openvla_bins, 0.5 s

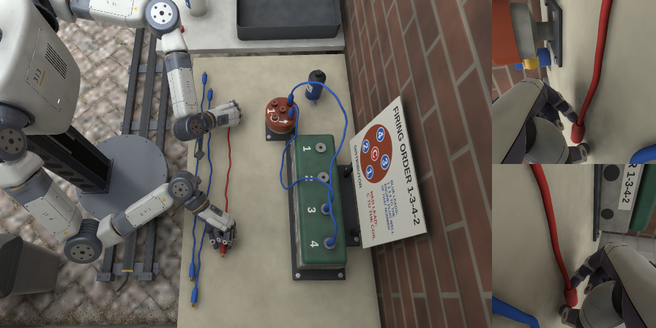R -69 240 1003, 0 95 33, 100 2 -5, 13, tips 14 27 124, 16 67 124, 6 43 73, -10 40 65, -21 39 59. L -53 -184 1166, 5 -49 87, -100 -1 4, 17, tips 14 -24 124, 15 -69 125, 6 -43 74, -9 -40 66, -22 -39 59. Base. Camera 1031, -3 -36 -93

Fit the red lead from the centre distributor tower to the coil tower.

128 127 125 128 128 128 0 128 134 126 129 122 126 128 128 125 128 128 125 129 128 126 128 126 124 128 128 128 23 128 122 128 128 133 128 128 128 128 128 128 128 128 128 128 128 128 128
